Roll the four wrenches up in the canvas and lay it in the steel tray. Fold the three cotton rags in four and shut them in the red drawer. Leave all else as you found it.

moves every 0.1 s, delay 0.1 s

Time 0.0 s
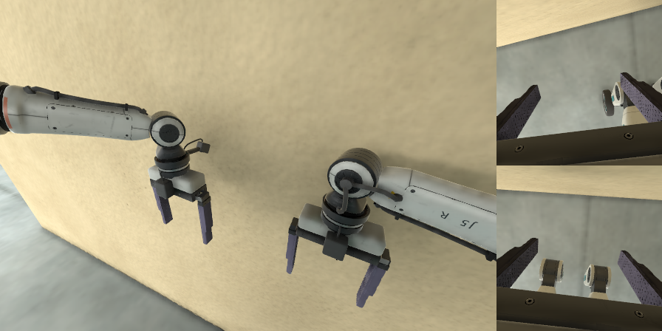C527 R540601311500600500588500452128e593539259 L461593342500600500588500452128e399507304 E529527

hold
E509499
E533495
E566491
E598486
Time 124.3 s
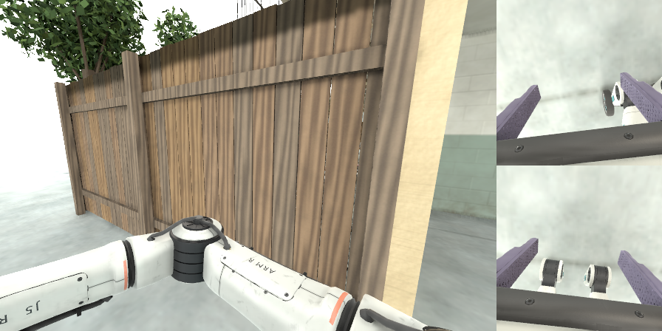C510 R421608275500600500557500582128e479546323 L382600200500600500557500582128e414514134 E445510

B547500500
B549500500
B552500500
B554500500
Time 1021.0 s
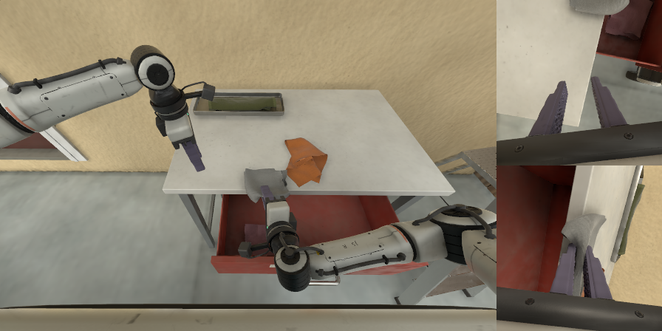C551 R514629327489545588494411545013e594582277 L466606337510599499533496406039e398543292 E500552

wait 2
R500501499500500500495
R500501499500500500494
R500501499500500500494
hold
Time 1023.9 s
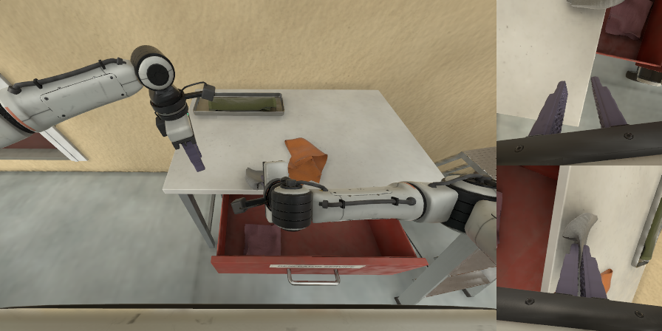C551 R514617331494576565494435576005e592569288 L466606337510599499533496406039e398543293 E500552

R500487503487502499500
R500487503488502499500
R501487502488502499500
R501487502487502500500
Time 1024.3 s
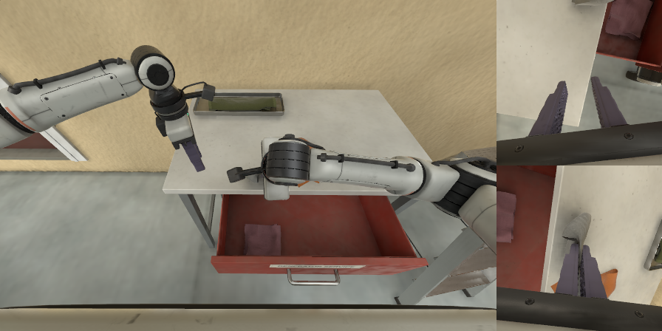C551 R514612333497587550496450587005e589564292 L466606337510599499533496406039e398543292 E500552

R501487501487503500500
R500487501488503499500
R500488500489502499500
R501489500489502500500
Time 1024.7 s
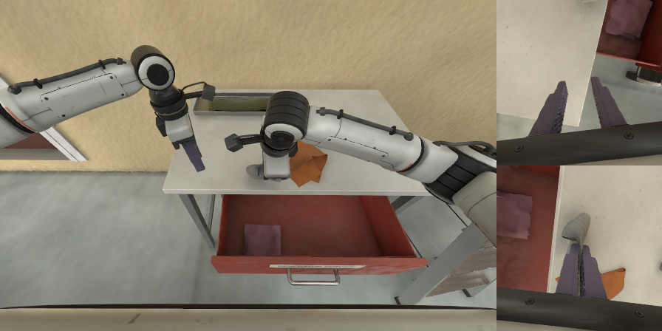C551 R514606333500595532499468595005e585560295 L466606337510599499533496406039e398543292 E500552

R501491500491502500500e495487506
R500493500494501500500e498487505
Re499492503
R500499500499500500500
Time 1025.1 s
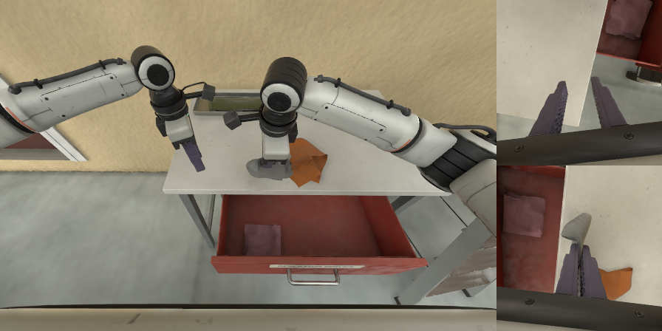C551 R514602333500598521501479598005e584556297 L466607337510599499533496406039e398543292 E500552

hold
hold
hold
hold
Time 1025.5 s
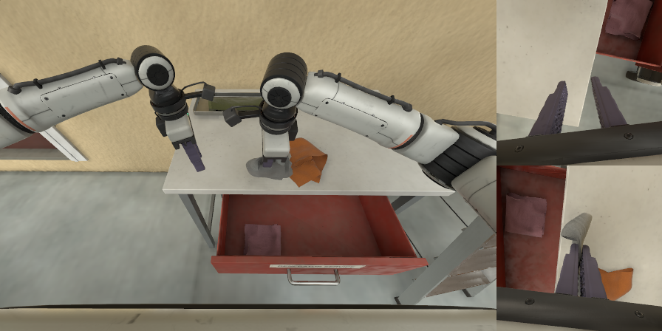C551 R514602333500598521501479598005e583555297 L466606337510599499533496406039e398543292 E500552

hold
hold
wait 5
R502499497499503501500
R504497494498505501500e505494500
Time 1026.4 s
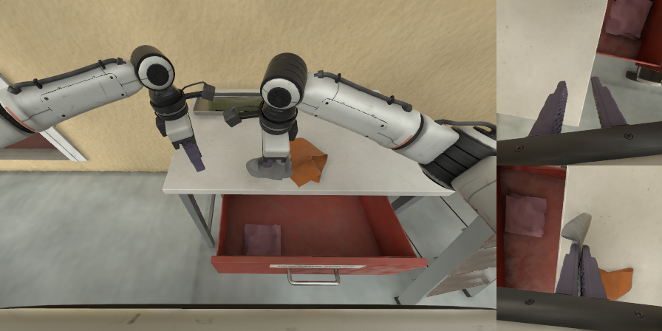C551 R515602333500598520502480598005e584556297 L466606337510599499533496406039e398543292 E500552

R507496491497508502500e510488500
R509495489495510502500e511486500
R510495488494512503500e514488498
R511496487494513503500e514494496
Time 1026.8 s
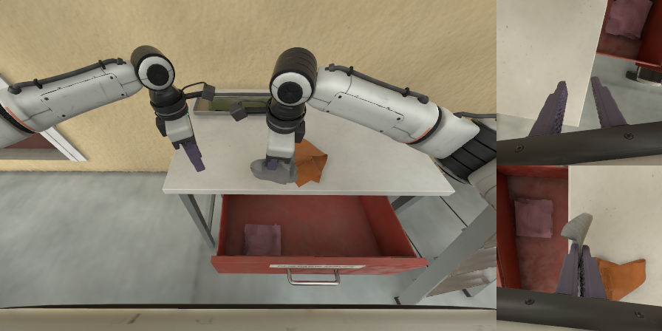C551 R518600328499599515517486597005e589550297 L466607337510599499533496406039e398543292 E500552

R512496487495513503500e513498495
R512497487495513503500e513496495
R512498487495513503500e514491495
R512498488494513503500e514494494
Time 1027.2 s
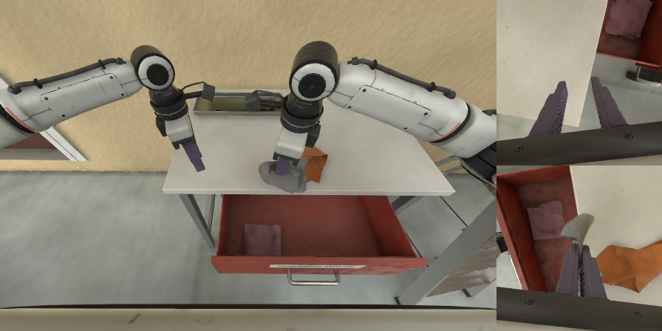C551 R523599322497600508537494593005e595548294 L466606337510599499533496406039e398543292 E500552

R512498488495513502500
R513500488496513502500
R514501489497514501500
R514502489497514500500
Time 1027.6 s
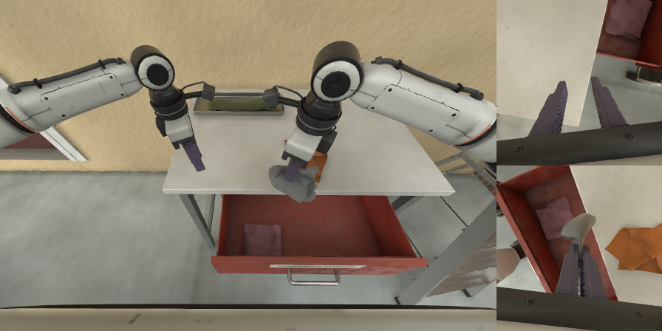C551 R528599318495600503553500585005e600548292 L466606337510599499533496406039e398543292 E500552

R514502488497514500500
R515503488497514500500
R516504489498514500500
R516504489498514500500
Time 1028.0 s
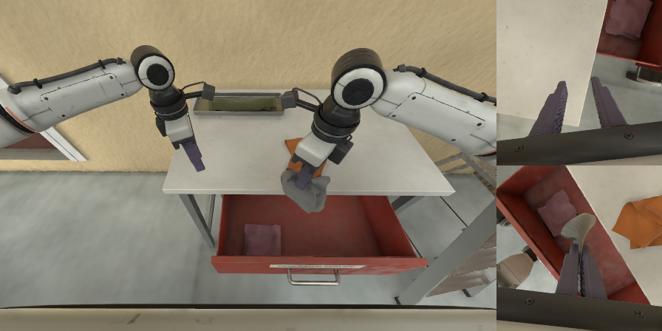C551 R536600312495600501572503570005e607550286 L466606337510599499533496406039e398543292 E500552

R515504489497514500500
R515505490497514499500
R515506492498514499500
R515507493498514500500
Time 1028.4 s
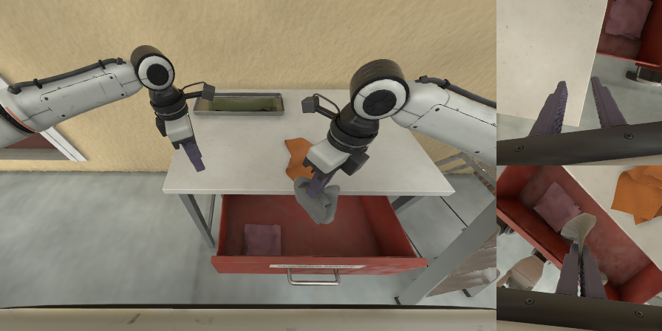C551 R541602308495600498583505555005e612551282 L466606337510599499533496406039e398543292 E500552

R515507494498514500500
R515507495498513500500
R514508498498512499500
R514511499499511499500
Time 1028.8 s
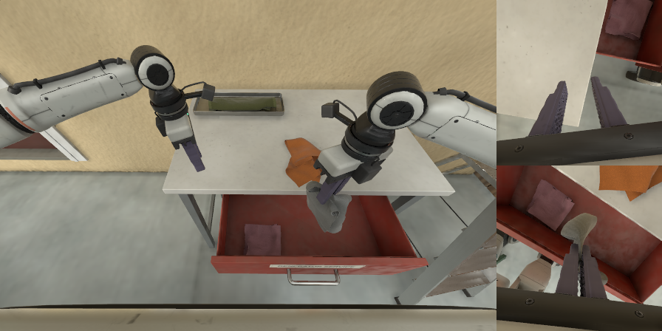C551 R549605306495600496594506535005e618551275 L466606337510599499533496406039e398543293 E500552

R515515499499510498500
R515517498499509498500
R514520498500509498500
R514522499500509498500
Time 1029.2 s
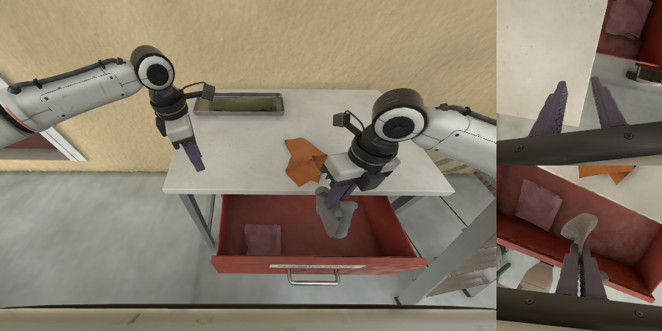C551 R555613305497600496598504521005e622553270 L466606337510599499533496406039e398543292 E500552

R514523499500510498500
R513524499499510499500
R511524499499509499500
R511524500500509498500
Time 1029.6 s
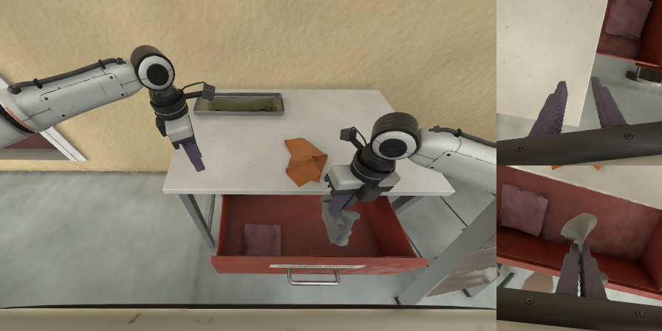C551 R560623304499600495600502506005e624556266 L466606337510599499533496406039e398543292 E500552

R510523500500507497500
R509522499500504497500
R508522500500502497500
R508522500500501497500
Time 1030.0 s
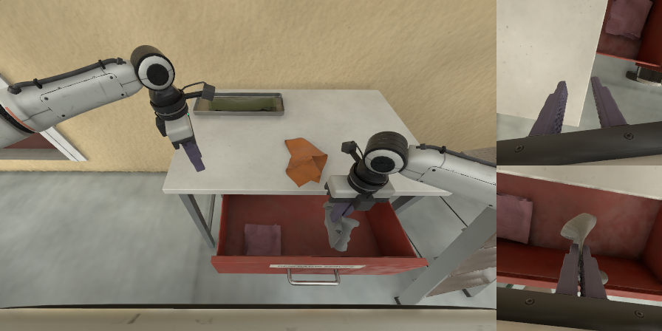C551 R565633304503600495600497499005e623559264 L466606337510599499533496406039e398543292 E500552

R508522500500500497500
R507523500500500496500
R506522501500500496500
R505520501501500497500
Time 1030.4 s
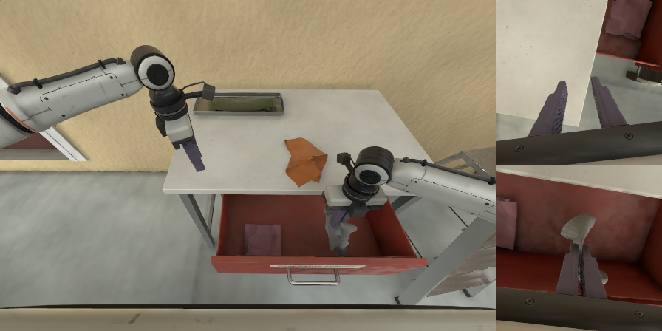C551 R568643304508600494600492499005e622563265 L466606337510599499533496406039e398543292 E500552

R504515501501500498500
R503511501500500498500
R501506500
hold
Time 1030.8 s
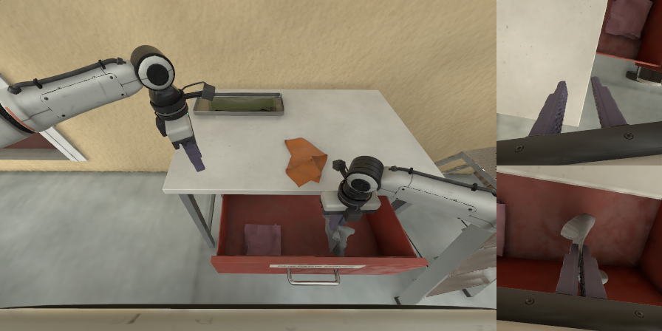C551 R569649305511599494599489499005e621565265 L466606337510599499533496406039e398543292 E500552

R500500500
hold
hold
hold
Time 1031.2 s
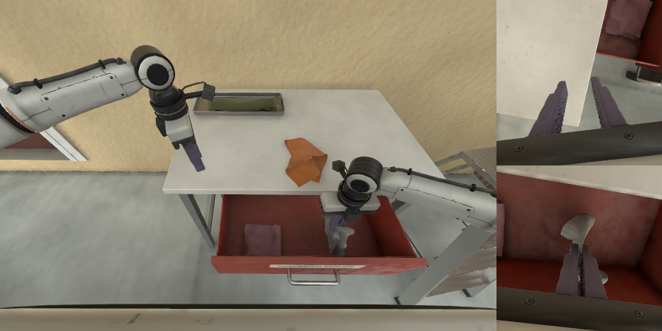C551 R569649305510599495599490499005e621565265 L466606337510599499533496406039e398543292 E500552

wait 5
R500503500500500499500
R500506501500500497500
R499509501500500495500
R499511501500500494500
R498513500500500493500
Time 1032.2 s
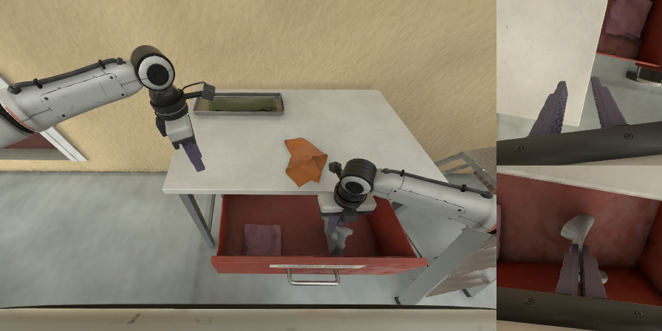C551 R569652305516599495599484500005e617567267 L466606337510599499533496406039e398543292 E500552

R496512500500500493500
R493510501500500494500
R492510501500500494500
R490510501501500494500
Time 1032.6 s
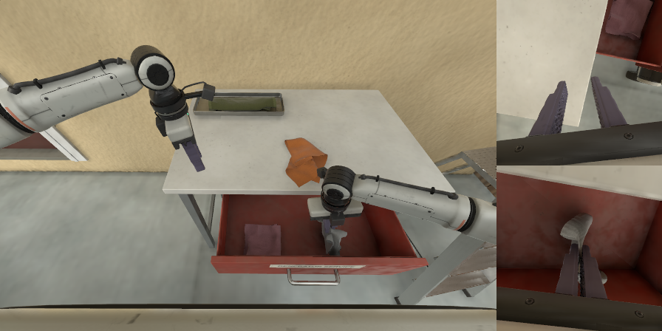C551 R567657306525597494597475500005e610572272 L466606337510599499533496406039e398543292 E500552

R489509501500500494500
R489508501500500495500
R489508501500500495500
R489509501500500495500
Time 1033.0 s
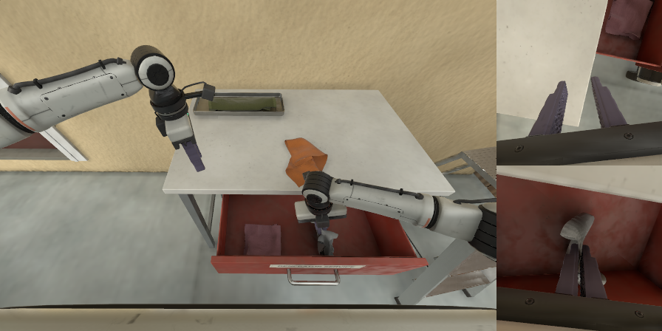C551 R562661306533594494594467500005e602577276 L466606337510599499533496406039e398543292 E500552

R489509501500499495500
R489509501500499495500
R489508500500500495500
R489508500500500495500
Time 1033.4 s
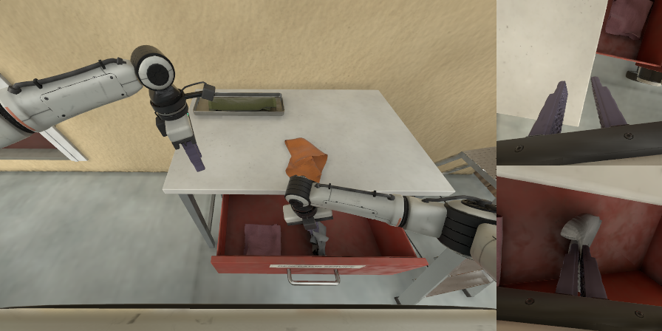C551 R557665307540591494591459501005e593580279 L466606337510599499533496406039e398543292 E500552

R489508500501500495500
R489508500501500495500e479504507
R489508500500500496500
R488508501500500496500
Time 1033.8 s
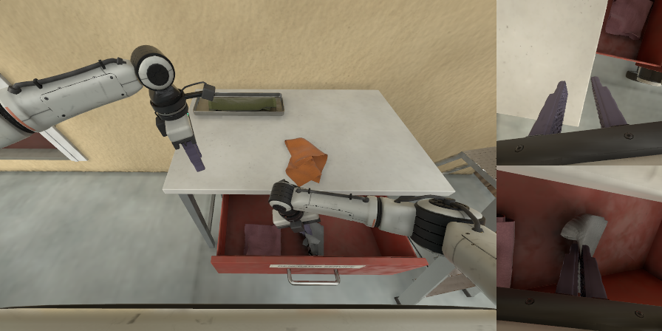C551 R552668307547588495588453500005e584583282 L466606337510599499533496406039e398543293 E500552

R489508500500500496500
R489508500500500497500
R491507501500500497500
R492505501500499497500
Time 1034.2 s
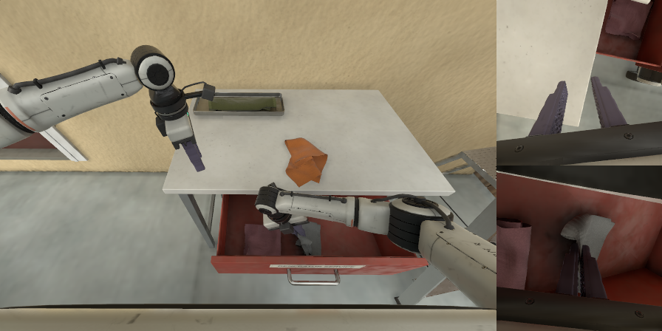C551 R548672307552585494585448500005e575585283 L466606337510599499533496406039e398543292 E500552

R494504500
R497502500500500499500
hold
hold
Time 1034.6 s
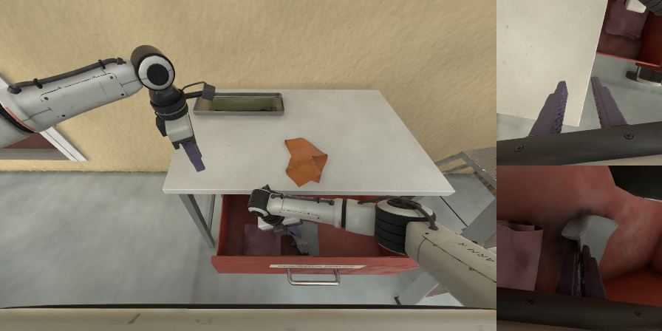C551 R546673307554584495584446501005e572586283 L466606337510599499533496406039e398543293 E500552

R497503500
R494505500500500499510
R495504499500500500509
R497502499500500502514
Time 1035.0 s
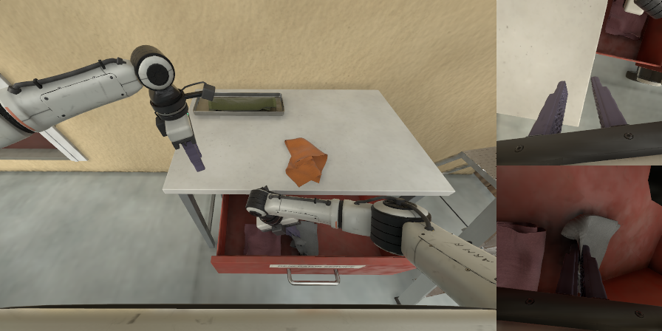C551 R544674307555583494584445501005e569587283 L466606337510599499533496406039e398543292 E500552

R497500500500500504500
R494499500500500506506
R489497501500500507500
R487496500500500507500
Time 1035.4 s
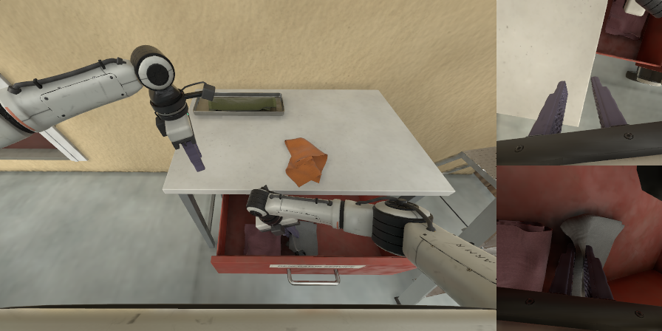C551 R542674307549587494587451501021e572586282 L466606337510599499533496406039e398543292 E500552

R487496500500500506500
R488496500500500506500
R489495500500500506500
R491494501500501507503
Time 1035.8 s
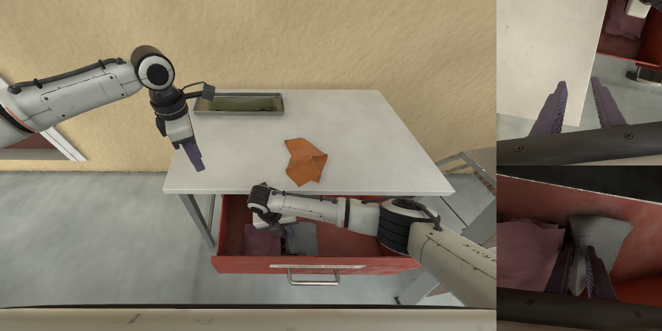C551 R536672307540591495592460501021e574586282 L466606337510599499533496406039e398543292 E500552

R493493501500501507500
R496493500501500506505
R499491500501500506500
R500490500500500507500
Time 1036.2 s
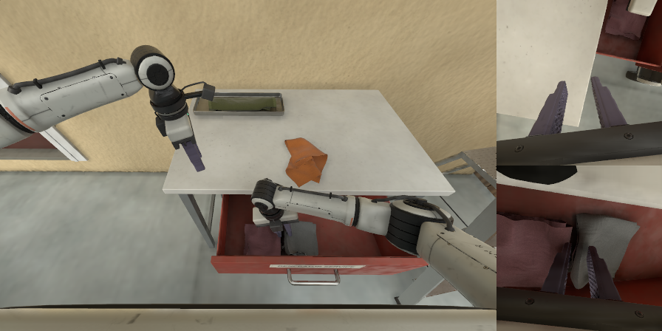C551 R534669307531595495595469500026e580585282 L466606337510599499533496406039e398543292 E500552

R500488501500500507500
R500487501501500506505
R501486500501500506500e517492499
R501486500501500506503
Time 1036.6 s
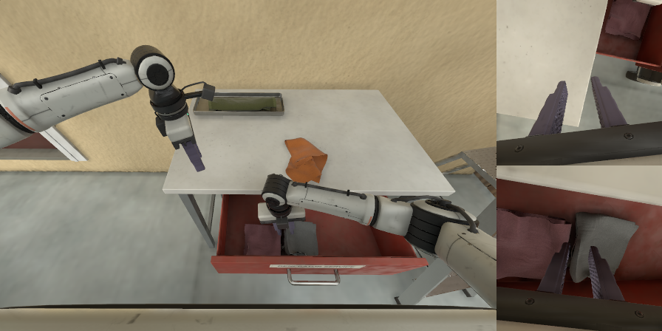C551 R534664307521598496598479500031e588582281 L466606337510599499533496406039e398543292 E500552

R502486501501500505500
R503485501501500505503
R504484501501500505500
R505484501501500505500
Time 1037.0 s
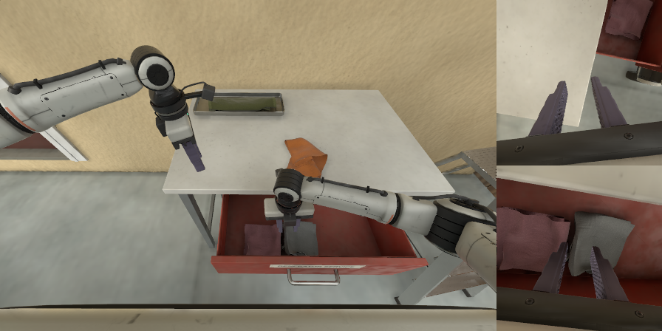C551 R535657308513599498599487499037e595579279 L466607337510599499533496406039e398543292 E500552

R505484501501500504500
R505485500501500504503
R505488500500500503500
R504491501500500502500
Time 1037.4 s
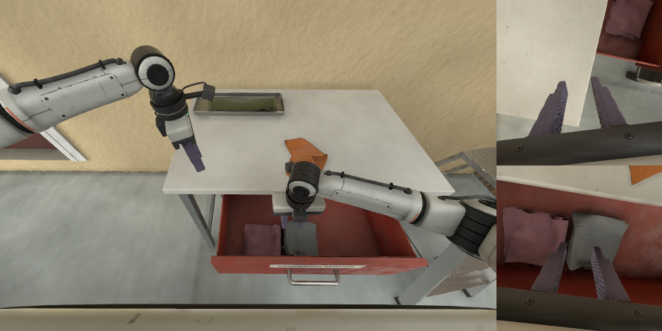C551 R537651308507600500600493499040e600577277 L466607337510599499533496406039e398543292 E500552

R502495500
hold
hold
hold
R502493500500498501500 L505500500
